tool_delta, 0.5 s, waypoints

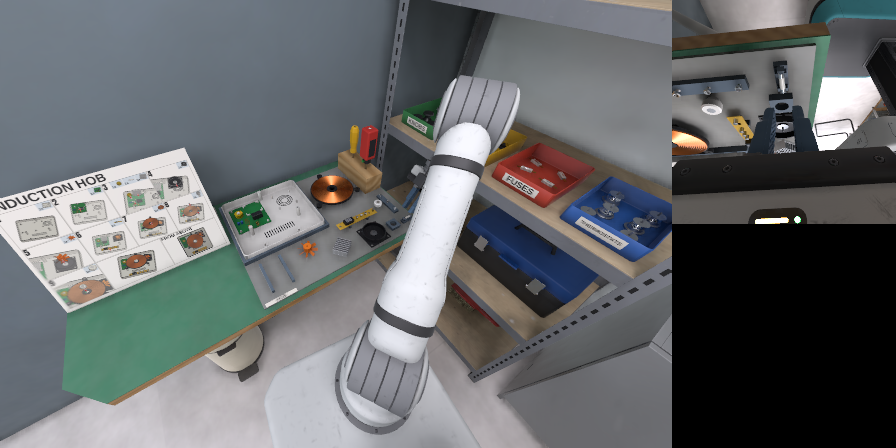R 235 579 588, -43 86 -27, 53 0 -85, 18. Base. Camera 648, 0 75 66, 100 0 0

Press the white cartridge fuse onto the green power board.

R517500520500500500500 B500500500
